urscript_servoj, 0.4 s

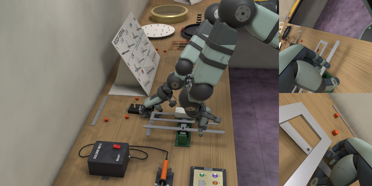R joints 96 -12 26 68 27 12 0, 599 -21 797, 1 0 -100, 100 2 1, 17, tips 14 19 90, 14 59 91, 6 37 62, -8 34 55. L joints 129 10 -16 112 -43 -32 -107, 384 199 920, 1 0 -100, 28 96 0, 14, tips 12 -21 104, 13 -58 105, 5 -36 62, -9 -34 55. Torso joints 766. Base. Camera 371 1168 1638, 19 -84 -51, -98 -20 -5
servoj([1.6817, -0.2008, 0.4469, 1.1911, 0.4783, 0.2048, 0.0078]) # right
rq_move(203) # right
set_thumb([0.014, 0.019, 0.090]) # right
set_index([0.014, 0.059, 0.091]) # right
set_middle([0.006, 0.037, 0.062]) # right
set_ring([-0.008, 0.034, 0.055]) # right
servoj([2.2480, 0.1828, -0.2820, 1.9538, -0.7498, -0.5597, -1.8753]) # left
rq_move(212) # left
set_thumb([0.012, -0.021, 0.104]) # left
set_index([0.013, -0.058, 0.105]) # left
set_middle([0.005, -0.036, 0.062]) # left
set_ring([-0.009, -0.034, 0.055]) # left
set_torso([0.766])
set_base([0.000, 0.000, 0.0000])

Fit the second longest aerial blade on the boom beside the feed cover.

servoj([1.6738, -0.2036, 0.4455, 1.1836, 0.4783, 0.2019, 0.0070]) # right
rq_move(227) # right
set_thumb([0.014, 0.024, 0.090]) # right
set_index([0.014, 0.053, 0.092]) # right
servoj([2.2471, 0.1833, -0.2811, 1.9512, -0.7499, -0.5614, -1.8735]) # left
rq_move(213) # left
set_thumb([0.013, -0.020, 0.105]) # left
set_index([0.013, -0.057, 0.105]) # left
set_middle([0.005, -0.037, 0.062]) # left
set_ring([-0.009, -0.034, 0.056]) # left
set_base([0.000, 0.000, 0.0002])
